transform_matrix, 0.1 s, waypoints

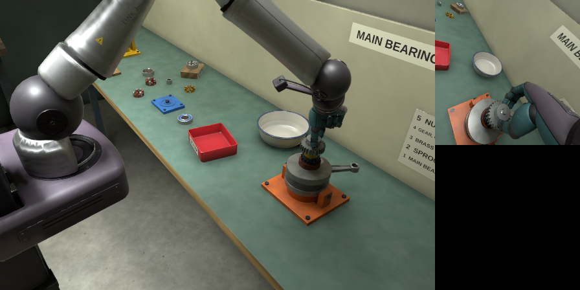R 593 -208 191, 0 0 -100, 90 44 0, 31, tips 15 22 125, 24 69 125, 6 67 124, -10 42 56, -22 42 51. Base. Camera -71 -602 692, 53 62 -58, 75 -66 -1
matrix: -0.438 0.899 -0.005 0.593 0.899 0.438 -0.002 -0.208 0.000 -0.005 -1.000 0.191; gripper: 0.031; thumb: 0.015 0.022 0.125; index: 0.024 0.069 0.125; middle: 0.006 0.067 0.124; ring: -0.010 0.042 0.056; little: -0.022 0.042 0.051
base: 0.000 0.000 0.000

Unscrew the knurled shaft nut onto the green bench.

matrix: -0.425 0.905 -0.004 0.616 0.905 0.425 -0.002 -0.209 -0.001 -0.004 -1.000 0.191; gripper: 0.037; thumb: 0.014 0.022 0.124; index: 0.024 0.077 0.126; middle: 0.006 0.076 0.125; little: -0.022 0.041 0.052
